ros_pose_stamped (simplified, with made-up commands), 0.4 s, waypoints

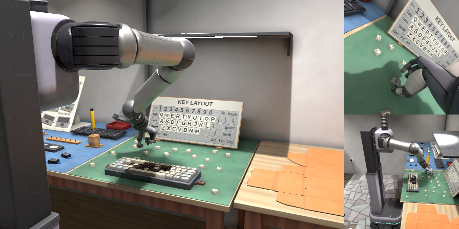R 506 -31 28, 3 13 -99, 97 -25 0, 12, tips 14 22 90, 14 57 91, 6 36 62, -8 34 56. Base. Camera -497 -587 421, 89 39 -22, 40 -92 -1
pose: {position: {x: 0.5057, y: -0.0312, z: 0.0283}, orientation: {x: -0.790, y: -0.609, z: -0.050, w: 0.040}}
gripper: {position: 0.0123}
thumb: {thumb_x: 0.0142, thumb_y: 0.0219, thumb_z: 0.0905}
index: {index_x: 0.0143, index_y: 0.0572, index_z: 0.0912}
middle: {middle_x: 0.0057, middle_y: 0.0365, middle_z: 0.0620}
ring: {ring_x: -0.0084, ring_y: 0.0336, ring_z: 0.0560}
base: {forward: 0.0000, left: 0.0000, turn_left: 0.000}

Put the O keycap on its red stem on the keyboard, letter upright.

pose: {position: {x: 0.5039, y: -0.0358, z: 0.0293}, orientation: {x: -0.792, y: -0.611, z: 0.001, w: 0.002}}
gripper: {position: 0.0128}
thumb: {thumb_x: 0.0143, thumb_y: 0.0218, thumb_z: 0.0901}
index: {index_x: 0.0144, index_y: 0.0569, index_z: 0.0911}
middle: {middle_x: 0.0057, middle_y: 0.0365, middle_z: 0.0621}
ring: {ring_x: -0.0084, ring_y: 0.0336, ring_z: 0.0550}
base: {forward: 0.0000, left: 0.0001, turn_left: 0.000}
